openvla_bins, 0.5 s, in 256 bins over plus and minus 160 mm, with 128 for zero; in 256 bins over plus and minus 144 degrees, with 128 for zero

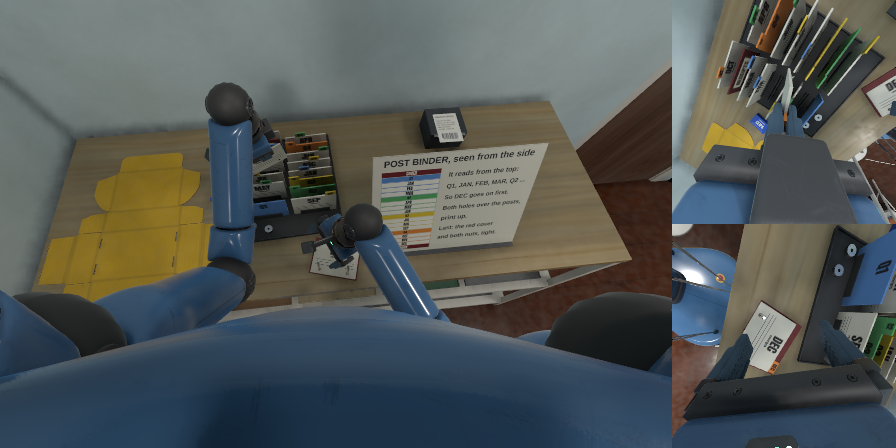R -30 58 779, -36 27 89, -53 -85 4, 94. L -177 -174 753, 4 14 99, 47 87 -14, 7. Base. Head 0 66. Camera 845, 0 -41 -91

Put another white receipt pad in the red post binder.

118 104 102 152 112 105 255 171 198 108 118 146 98 0 128 128 128 128 128
